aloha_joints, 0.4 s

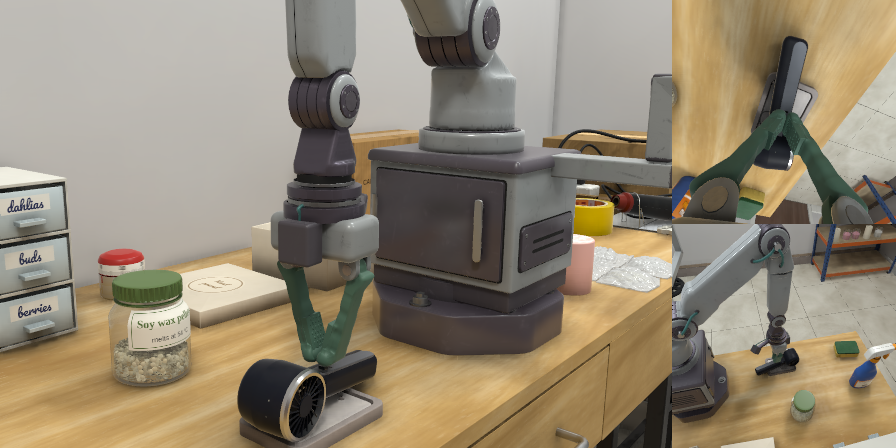R joints -7 49 134 1 -3 -1, 303 38 65, 0 0 -100, -12 99 0, 0. Camera 749 442 304, -74 -64 -21, -66 75 0
[-0.125, 0.859, 2.339, 0.018, -0.059, -0.009, 0.00]

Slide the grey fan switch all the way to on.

[-0.124, 0.740, 2.367, 0.003, 0.030, 0.005, 0.50]
